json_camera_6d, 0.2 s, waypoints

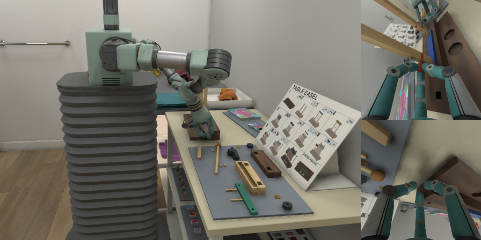R 127 65 1420, 38 79 49, -15 -47 87, 18, tips 0 -18 147, 15 7 146, -16 7 146. L 103 -88 1678, 47 54 -70, -84 52 -16, 7, tips 0 11 145, 10 -8 145, -9 -5 146. Base. Camera 571, 2 -94 -33
{"right": {"position": [0.127, 0.065, 1.420], "rotation": [-0.915, 0.398, 0.060, -0.146, -0.467, 0.872], "gripper": 0.018, "thumb": [0.000, -0.018, 0.147], "index": [0.015, 0.007, 0.146], "middle": [-0.016, 0.007, 0.146]}, "left": {"position": [0.103, -0.088, 1.678], "rotation": [-0.278, -0.663, -0.695, -0.836, 0.523, -0.164], "gripper": 0.007, "thumb": [0.000, 0.011, 0.145], "index": [0.010, -0.008, 0.145], "middle": [-0.009, -0.005, 0.146]}, "base": [0.000, 0.000, 0.000]}

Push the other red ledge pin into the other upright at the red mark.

{"right": {"position": [0.125, 0.064, 1.425], "rotation": [-0.916, 0.397, 0.060, -0.149, -0.474, 0.868], "gripper": 0.031, "thumb": [0.000, -0.017, 0.147], "index": [0.017, 0.022, 0.148], "middle": [-0.015, 0.019, 0.147]}, "left": {"position": [0.105, -0.080, 1.657], "rotation": [-0.286, -0.675, -0.680, -0.838, 0.520, -0.163], "gripper": 0.012, "thumb": [0.001, -0.008, 0.134], "index": [-0.014, 0.008, 0.128], "middle": [0.016, 0.010, 0.127]}, "base": [0.000, 0.000, 0.000]}
